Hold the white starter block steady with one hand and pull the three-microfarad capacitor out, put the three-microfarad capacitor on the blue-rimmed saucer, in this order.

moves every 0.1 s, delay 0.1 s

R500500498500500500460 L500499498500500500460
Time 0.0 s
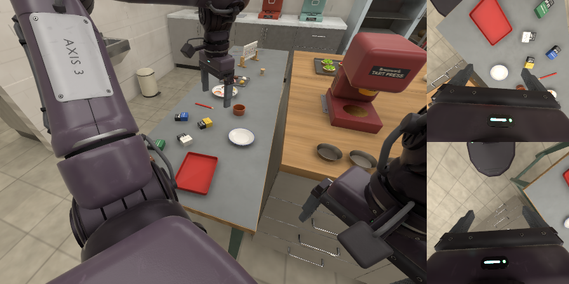C542 R546574273500600500445500583110e573489200 L501570380500600500444500583110e450495323

R498501501502500501460 L497501500500502500460
R495503506504501502460 L493505503500506500460
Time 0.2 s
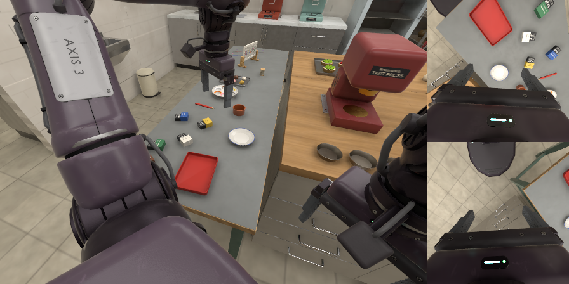C542 R546574274499600502445498584109e573489200 L500571381500600500446500584110e450495323

R491508515507502504500 L487512508500512500500
R487514526512502506460 L479519513501519500500
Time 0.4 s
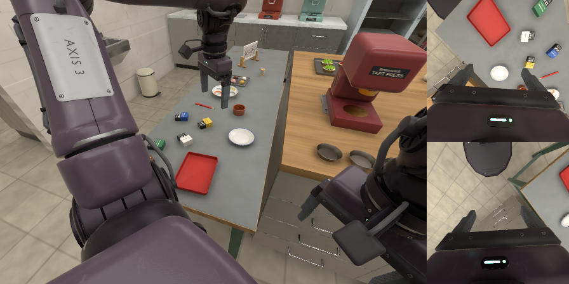C542 R544576277497600506446493584087e576491202 L498573382499600500453500588099e449496324

R483519535516503508460 L473526518501525499460
R479521540519504510472 L468531520500529500472
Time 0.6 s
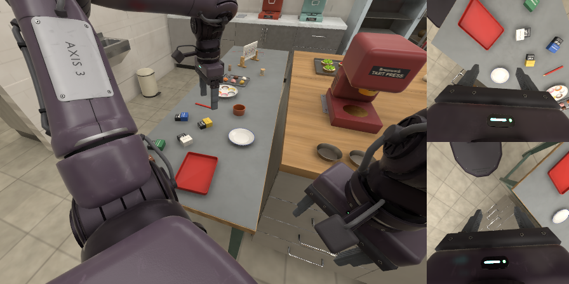C542 R541580285491598517449481584058e580495205 L492579386500600500470500595070e447498325

R477523542521504510500 L466534522500532500500
R478523542522504510500 L466535522501533500500
